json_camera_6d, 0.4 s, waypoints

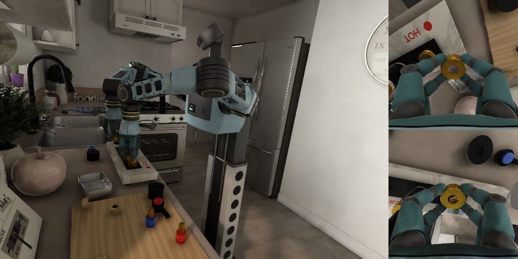R -366 31 958, -9 97 24, -66 -24 71, 22, tips 19 -19 130, 19 19 130, -19 18 130, -19 -18 130. L -237 92 779, -10 97 24, 5 25 -97, 22, tips 19 19 130, 19 -19 130, -19 -17 130, -19 18 130. Base. Camera 412, 9 -97 -24
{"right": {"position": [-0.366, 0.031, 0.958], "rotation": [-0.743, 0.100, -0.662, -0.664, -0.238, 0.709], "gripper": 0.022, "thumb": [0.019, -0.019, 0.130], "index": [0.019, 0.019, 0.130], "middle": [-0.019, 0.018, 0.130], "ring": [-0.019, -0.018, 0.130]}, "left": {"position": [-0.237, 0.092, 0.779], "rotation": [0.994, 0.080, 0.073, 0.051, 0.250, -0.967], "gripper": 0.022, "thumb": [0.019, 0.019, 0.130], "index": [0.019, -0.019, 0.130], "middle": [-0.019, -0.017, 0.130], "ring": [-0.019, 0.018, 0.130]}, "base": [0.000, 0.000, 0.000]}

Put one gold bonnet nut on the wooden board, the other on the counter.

{"right": {"position": [-0.395, 0.061, 0.934], "rotation": [-0.994, -0.106, 0.034, 0.058, -0.235, 0.970], "gripper": 0.007, "thumb": [0.018, -0.004, 0.124], "index": [0.019, -0.007, 0.118], "middle": [-0.019, -0.008, 0.117], "ring": [-0.019, 0.009, 0.118]}, "left": {"position": [-0.232, 0.129, 0.728], "rotation": [0.783, 0.220, -0.582, -0.615, 0.134, -0.777], "gripper": 0.007, "thumb": [0.019, 0.004, 0.124], "index": [0.019, 0.007, 0.117], "middle": [-0.019, 0.006, 0.118], "ring": [-0.019, -0.008, 0.117]}, "base": [0.000, 0.000, 0.000]}
